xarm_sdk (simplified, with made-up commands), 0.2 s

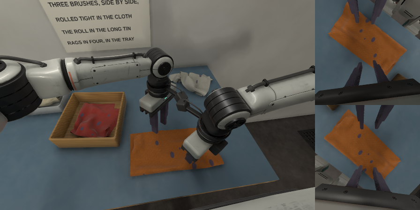R 296 -164 61, 6 0 -100, 49 -87 3, 42. L 428 -71 56, -10 0 -99, -65 75 7, 41. Base. Head -10 50. Camera 146 -14 519, 63 -11 -76, -18 -98 0
right.set_servo_cartesian([296.3, -163.9, 61.1, 178.4, -2.8, 29.4])
right.set_gripper_position(276)
left.set_servo_cartesian([427.7, -70.9, 56.4, 176.2, -4.3, -138.7])
left.set_gripper_position(275)
base.move(0.0, 0.0, 0.0)
head.move(-10.1, 49.9)

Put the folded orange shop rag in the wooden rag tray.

right.set_servo_cartesian([292.8, -154.0, 60.0, 178.3, -3.8, 23.4])
left.set_servo_cartesian([426.4, -78.9, 54.7, 176.1, -5.7, -146.9])
head.move(-10.2, 49.9)
